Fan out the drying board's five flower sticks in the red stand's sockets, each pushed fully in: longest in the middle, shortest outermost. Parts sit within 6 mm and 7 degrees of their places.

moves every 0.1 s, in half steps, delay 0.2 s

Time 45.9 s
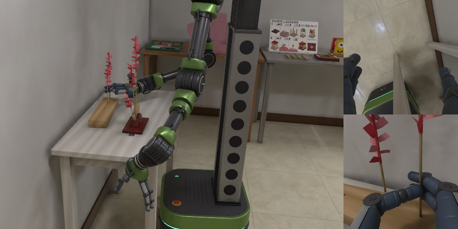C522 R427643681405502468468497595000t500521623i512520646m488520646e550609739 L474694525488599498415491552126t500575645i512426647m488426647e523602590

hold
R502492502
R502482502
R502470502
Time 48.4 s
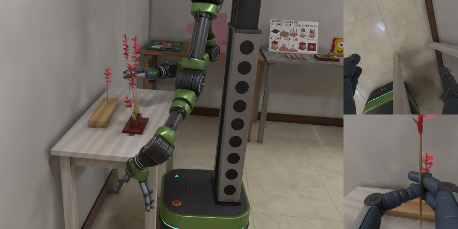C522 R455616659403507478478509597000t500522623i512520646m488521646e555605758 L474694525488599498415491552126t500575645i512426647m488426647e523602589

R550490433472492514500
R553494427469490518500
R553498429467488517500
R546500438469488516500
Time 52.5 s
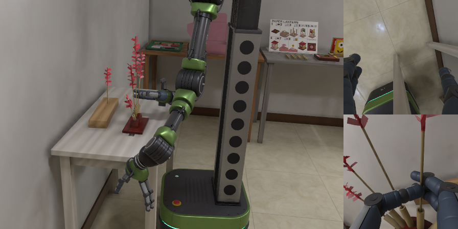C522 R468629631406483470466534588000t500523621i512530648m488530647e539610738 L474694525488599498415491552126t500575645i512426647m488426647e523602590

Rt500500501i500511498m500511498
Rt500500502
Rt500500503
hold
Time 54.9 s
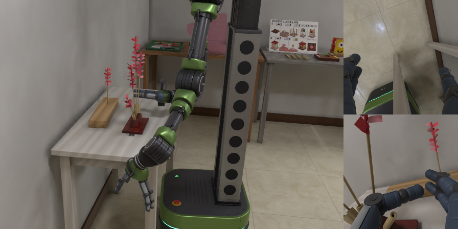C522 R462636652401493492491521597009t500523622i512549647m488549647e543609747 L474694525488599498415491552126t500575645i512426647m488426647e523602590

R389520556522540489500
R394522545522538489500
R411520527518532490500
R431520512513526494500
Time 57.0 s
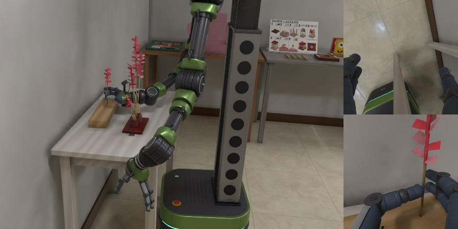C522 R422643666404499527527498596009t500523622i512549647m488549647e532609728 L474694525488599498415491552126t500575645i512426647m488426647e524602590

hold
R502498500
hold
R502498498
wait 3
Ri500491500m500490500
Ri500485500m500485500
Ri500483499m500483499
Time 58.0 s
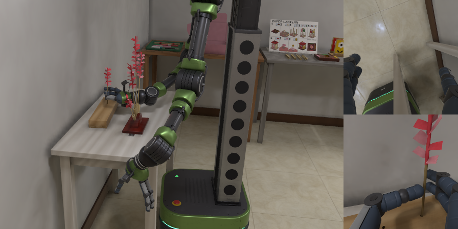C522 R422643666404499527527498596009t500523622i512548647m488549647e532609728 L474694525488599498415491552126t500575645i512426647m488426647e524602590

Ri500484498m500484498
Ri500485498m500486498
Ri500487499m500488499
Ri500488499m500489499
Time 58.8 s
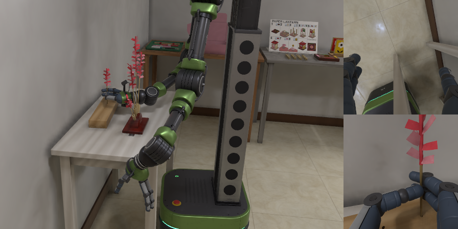C522 R422643666404499528528498596000t500522622i512521646m488522646e532609728 L474694525488599498415491552126t500575645i512426647m488426647e524602590

R502498500t500504498
Rt500505497
hold
R502492500
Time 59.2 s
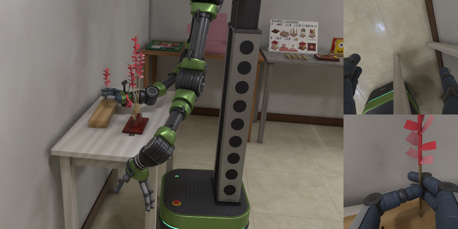C522 R422643666404499527527498596000t500522622i512520646m488521646e532609728 L474694525488599498415491552126t500575645i512426647m488426647e524602590

R502482500
R502468500
R502458500t500500501
R502454500
R502458500
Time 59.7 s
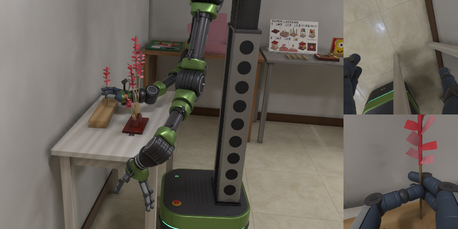C522 R422640666404499527527498596000t500523622i512520646m488521646e533609729 L474694525488599498415491552126t500575645i512426647m488426647e524602590

R502468500t500500501
hold
Rt500501501
hold
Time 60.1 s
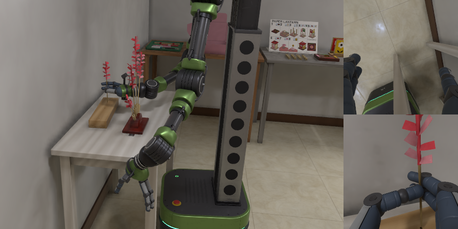C522 R422634666404499527527498596000t500522622i512520646m488521646e534609731 L474694525488599498415491552126t500575645i512426647m488426647e524602590

R502498502
hold
R504498503500498500500
R514494502494498501500
R528488502488496502500
R548480501479494505500
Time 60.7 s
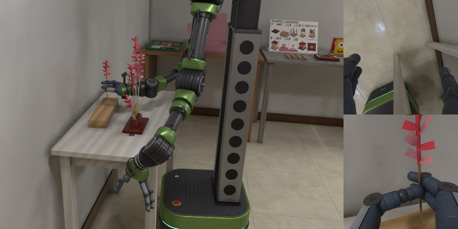C522 R422633666404499527527498596000t500522622i512519646m488521646e535609731 L474694525488599498415491552126t500575645i512426647m488426647e524602590

R567478500471490508500
R579480498464488509500
R585486497462486511500
R588490493460486510500
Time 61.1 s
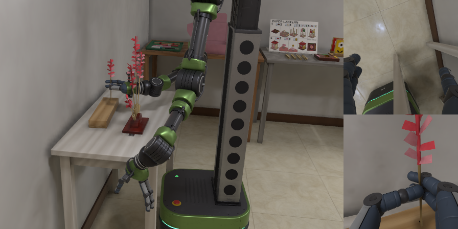C522 R431630665403500523523511597000t500522622i512519646m488521646e540610737 L474694525488599498415491552126t500575645i512426647m488426647e524602590

R589494489460486510500
R587494487458488510500
R587494487458488510500
R585490484458488512500
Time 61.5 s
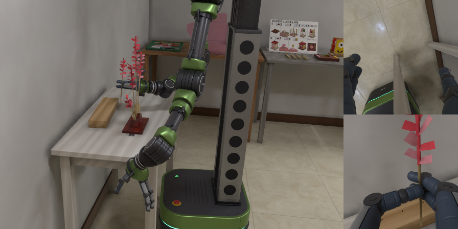C522 R445629664401499515514534593000t500522622i512519646m488521646e543609744 L474694525488599498415491552126t500575645i512426647m488426647e523602590

R582488482460488510500
R574480477460488510500
R565474473462488509500
R550470475469492507500
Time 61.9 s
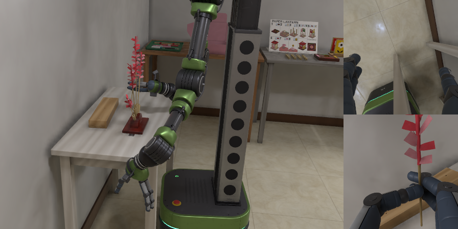C522 R459627660400497508505556582000t500522622i512519646m488521646e542609747 L474694525488599498415491552126t500575645i512426647m488426647e523602590

R535472479477494505500
R520480487
R511490496494498501500
hold
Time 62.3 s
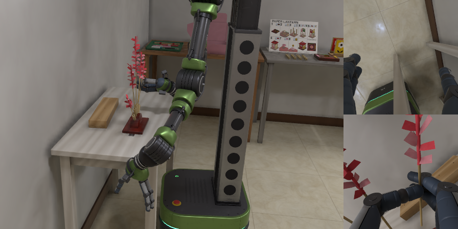C522 R468623656400494504499570571000t500522622i512519646m488521646e540609745 L474694525488599498415491552126t500575645i512426647m488426647e523602590

hold
hold
R501506496498500502500
R499512490
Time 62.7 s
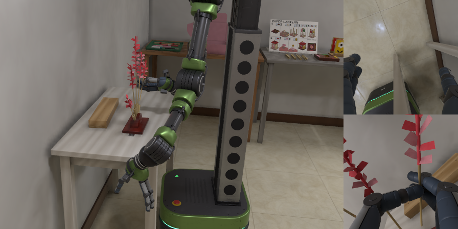C522 R468622655400494504498571570000t500522622i512519646m488521646e540609745 L474694525488599498415491552126t500575645i512426647m488426647e523602590

R498518484
R498518484
R498516486
R500514488
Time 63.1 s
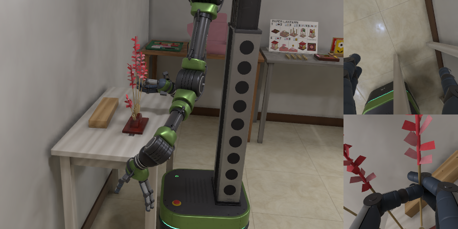C522 R468625653400493504498572570000t500522622i512519646m488521646e539609742 L474694525488599498415491552126t500575645i512426647m488426647e523602590

R500516486
R501520482
R499524478
R498526475
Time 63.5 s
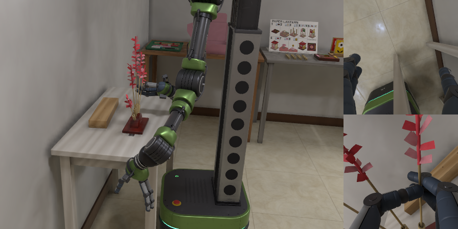C522 R468628650400493504498572569000t500522622i512519646m488521646e539610738 L474694525488599498415491552126t500575645i512426647m488426647e523602590

R497524477
R499520480
R500516484
R500512488
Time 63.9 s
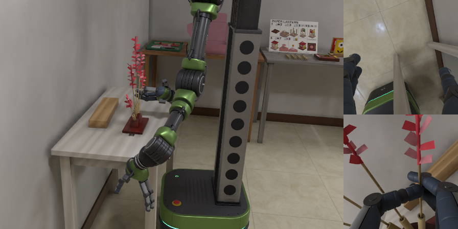C522 R467632646400493504498572569000t500522622i512520646m488521646e537610732 L474694525488599498415491552126t500575645i512426647m488426647e523602590

hold
hold
R500504498
hold
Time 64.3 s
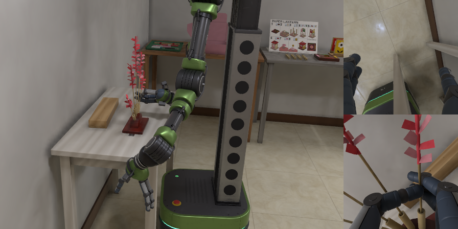C522 R467633645400493504498572570000t500522622i512520646m488521646e537609730 L474694525488599498415491552126t500575645i512426647m488426647e523602590

hold
hold
Rt500498503i500511501m500512501
Ri500515503m500516503
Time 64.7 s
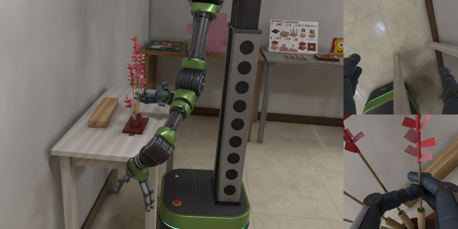C522 R467634644400493504498572570000t500522622i512520646m488521646e537609729 L474694525488599498415491552126t500575645i512426647m488426647e523602589

Rt500496504i500517502m500517502
Rt500496504i500517501m500516501
Rt500497502i500512499m500512499
Rt500501498i500511498m500511498
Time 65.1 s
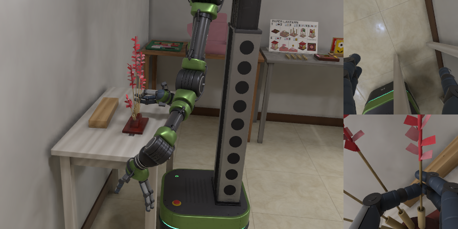C522 R467634644400493504498572570001t500519625i512536648m488538648e537609729 L474694525488599498415491552126t500575645i512426647m488426647e524602590

Rt500504496i500509498
Ri500506499
hold
Rt500503498
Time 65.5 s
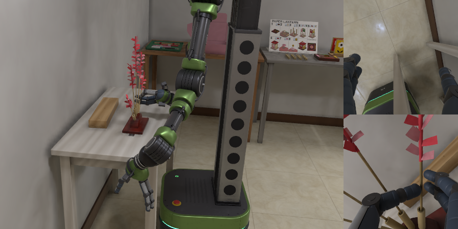C522 R467634644400493504498572569010t500521623i512548646m488548647e537609729 L474694525488599498415491552126t500575645i512426647m488426647e524602590

Rt500504497
Rt500504497
hold
Rt500502499
R512500504t500500499
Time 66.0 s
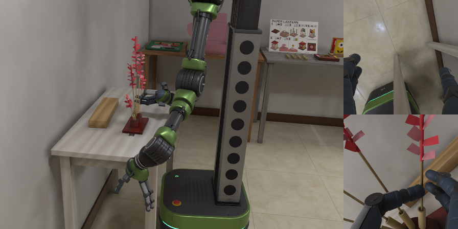C522 R467634644400493504498572569007t500524621i512549646m488549646e537609729 L474694525488599498415491552126t500575645i512426647m488426647e524602590

R530502502t500499500
R549504507t500498501
R560502515500498502500
R557502537500492500500
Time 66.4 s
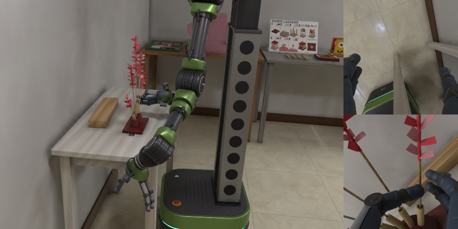C522 R471634644400493504498572570008t500523621i512549646m488549646e537609730 L474694525488599498415491552126t500575645i512426647m488426647e524602590

R549500566500484502500
R538502599500478500500t500501500
R530500622498472502500
R529498634500470502500
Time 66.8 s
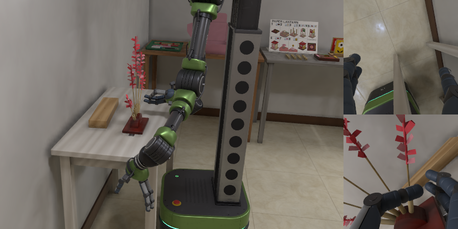C522 R479635653400493496493572569009t500522622i512549646m488549646e539609743 L474694525488599498415491552126t500575645i512426647m488426647e524602590

R528498640500468502500
R528498636500470500500
R529498632500472500500
R527498615500476500500
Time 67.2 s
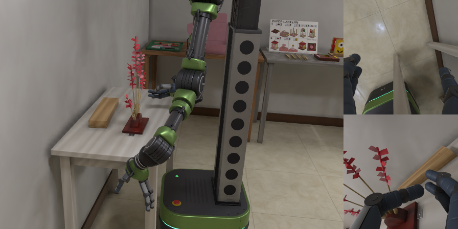C522 R484635676403493478480572566008t500523622i512549646m488549646e541603771 L474694525488599498415491552126t500575645i512426647m488426647e523602589

R524498595500480502500
R519500563500486502500
R511500534
hold
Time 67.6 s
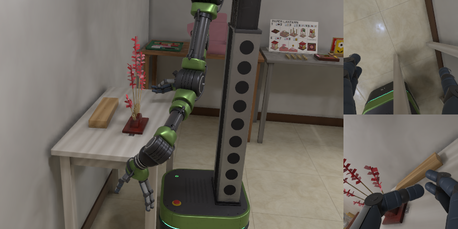C522 R488634693406494466472572563008t500523622i512549646m488549646e549594786 L474694525488599498415491552126t500575645i512426647m488426647e523602589

R502500502
hold
hold
Rt500491509i500509500m500509500
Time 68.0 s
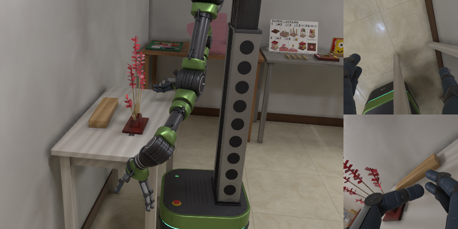C522 R489634694407493465471572563008t500523622i512549646m488549646e551593787 L474694525488599498415491552126t500575645i512426647m488426647e523602589

Rt500482515i500504501m500505501
Rt500482515i500504501m500504501
Rt500480513i500503501m500503501
Rt500479511i500504501m500504501
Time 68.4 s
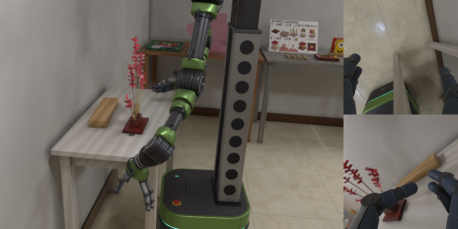C522 R489635694407493465471572563028t500509635i512554647m488554647e550593787 L474694525488599498415491552126t500575645i512426647m488426647e523602589

Rt500478510i500504501m500504501
Rt500477508i500504501m500505501
Rt500476505i500505500m500505500
Rt500475504i500506500m500506500
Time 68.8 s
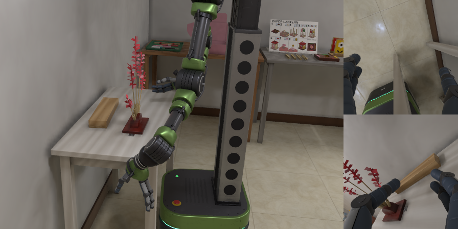C522 R489635694407493465471572563058t500484648i512559648m488560648e550593787 L474694525488599498415491552126t500575645i512426647m488426647e523602589

Rt500475501i500506499m500506499
Rt500475499i500506499m500506499
Rt500475497i500506499m500506499
Rt500479497
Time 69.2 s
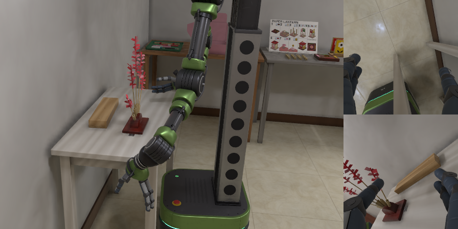C522 R489635694407493465471572563095t500454651i512566648m488567648e550593787 L474694525488599498415491552126t500575645i512426647m488426647e523602589

Rt500484497i500504499m500505499
Rt500488497i500504499m500504499
Rt500490497
Rt500493498
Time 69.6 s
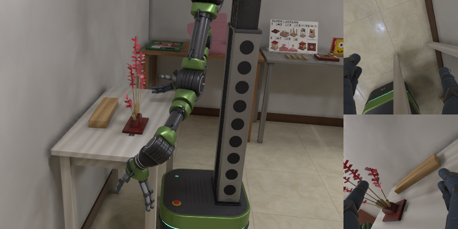C522 R489635694407493465471572563123t500432647i512571647m488573647e550593787 L474694525488599498415491552126t500575645i512426647m488426647e523602589

hold
Ri500501500
hold
hold
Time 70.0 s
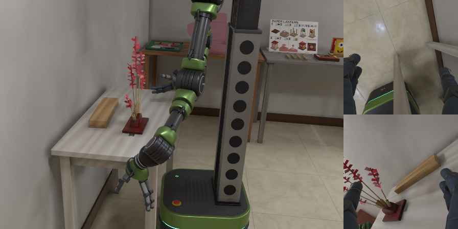C522 R489635694407493465471572563126t500425645i512574646m488574646e550593787 L474694525488599498415491552126t500575645i512426647m488426647e523602589

hold
hold
hold
hold
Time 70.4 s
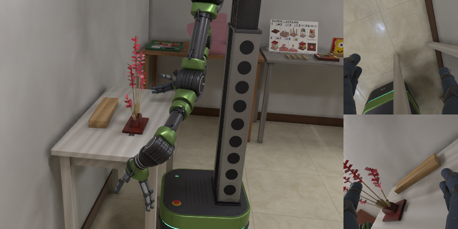C522 R489635694407493465471572563126t500425645i512574646m488574646e550593787 L474694525488599498415491552126t500575645i512426647m488426647e523602589

hold
hold
hold
hold
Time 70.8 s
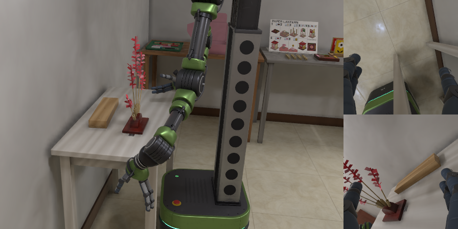C522 R489635694407493465471572563126t500425645i512574646m488574646e550593787 L474694525488599498415491552126t500575645i512426647m488426647e523602589

done
